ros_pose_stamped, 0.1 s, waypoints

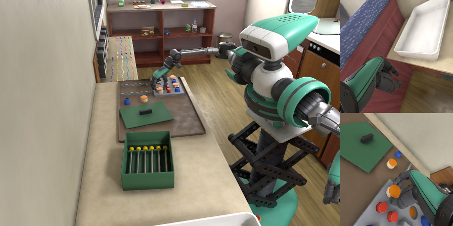R 440 -504 44, 0 0 -100, 100 -1 0, 35, tips 16 21 125, 24 71 125, 6 72 126, -10 42 56, -22 42 51. L 308 549 204, 0 0 -100, -78 -63 0, 4, tips 15 -33 124, 16 -61 125, 6 -43 74, -10 -40 66, -21 -39 60. Base. Camera 870 850 779, -29 -79 -54, -94 34 0
right_pose: {position: {x: 0.4396, y: -0.5039, z: 0.0438}, orientation: {x: -0.709, y: -0.705, z: -0.002, w: 0.001}}
right_gripper: {position: 0.0354}
right_thumb: {thumb_x: 0.0156, thumb_y: 0.0211, thumb_z: 0.1247}
right_index: {index_x: 0.0239, index_y: 0.0713, index_z: 0.1254}
right_middle: {middle_x: 0.0063, middle_y: 0.0717, middle_z: 0.1255}
right_ring: {ring_x: -0.0105, ring_y: 0.0425, ring_z: 0.0560}
right_little: {little_x: -0.0218, little_y: 0.0416, little_z: 0.0510}
left_pose: {position: {x: 0.3080, y: 0.5488, z: 0.2043}, orientation: {x: -0.902, y: 0.431, z: -0.002, w: 0.001}}
left_gripper: {position: 0.0044}
left_thumb: {thumb_x: 0.0150, thumb_y: -0.0326, thumb_z: 0.1243}
left_index: {index_x: 0.0159, index_y: -0.0607, index_z: 0.1253}
left_middle: {middle_x: 0.0061, middle_y: -0.0434, middle_z: 0.0741}
left_ring: {ring_x: -0.0100, ring_y: -0.0403, ring_z: 0.0665}
left_little: {little_x: -0.0211, little_y: -0.0394, little_z: 0.0595}
base: {forward: 0.0000, left: 0.0000, turn_left: 0.000}

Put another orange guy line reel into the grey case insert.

right_pose: {position: {x: 0.4394, y: -0.5040, z: 0.0392}, orientation: {x: -0.711, y: -0.703, z: -0.003, w: 0.001}}
right_gripper: {position: 0.0419}
right_thumb: {thumb_x: 0.0152, thumb_y: 0.0177, thumb_z: 0.1248}
right_index: {index_x: 0.0241, index_y: 0.0753, index_z: 0.1254}
right_middle: {middle_x: 0.0066, middle_y: 0.0759, middle_z: 0.1257}
right_ring: {ring_x: -0.0107, ring_y: 0.0427, ring_z: 0.0556}
right_little: {little_x: -0.0211, little_y: 0.0407, little_z: 0.0518}
left_pose: {position: {x: 0.3082, y: 0.5481, z: 0.2046}, orientation: {x: -0.902, y: 0.431, z: -0.002, w: 0.001}}
left_gripper: {position: 0.0041}
left_thumb: {thumb_x: 0.0155, thumb_y: -0.0333, thumb_z: 0.1243}
left_index: {index_x: 0.0158, index_y: -0.0606, index_z: 0.1252}
left_middle: {middle_x: 0.0061, middle_y: -0.0435, middle_z: 0.0742}
left_ring: {ring_x: -0.0101, ring_y: -0.0399, ring_z: 0.0661}
left_little: {little_x: -0.0207, little_y: -0.0394, little_z: 0.0597}
base: {forward: 0.0000, left: -0.0003, turn_left: -0.001}
